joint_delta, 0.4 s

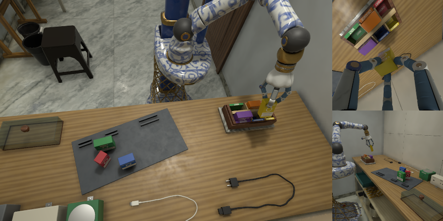R joints 92 -49 92 94 57 68 -27, 510 287 1027, 32 11 -94, 87 35 33, 35, tips 0 -25 146, 22 12 146, -23 13 146. Torso joints 482. Base. Camera 839 -234 1610, -49 12 -87, 14 99 6

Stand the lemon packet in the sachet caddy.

R636426614214470709617485t500507498i495497499m507495497 B500500500
